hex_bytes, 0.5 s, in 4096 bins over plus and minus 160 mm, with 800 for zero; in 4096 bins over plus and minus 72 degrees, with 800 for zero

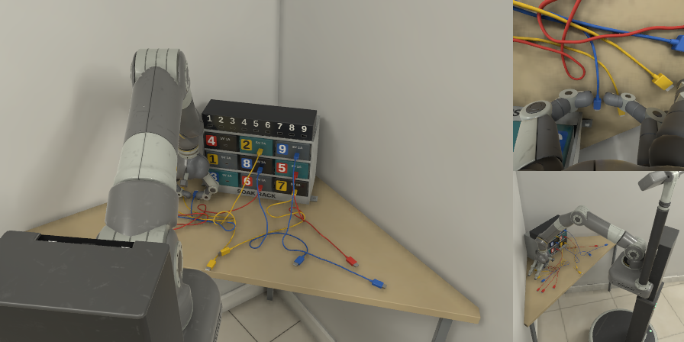R -201 949 1175, -1 100 8, -99 -2 13, 15, tips 0 -20 157, 30 125 157, 0 18 160, -30 125 157. Base. Camera 955, 0 59 81, 100 1 0

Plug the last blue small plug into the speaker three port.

8007F182C800800800EE280083C8078008008008007C880F800800800800800800
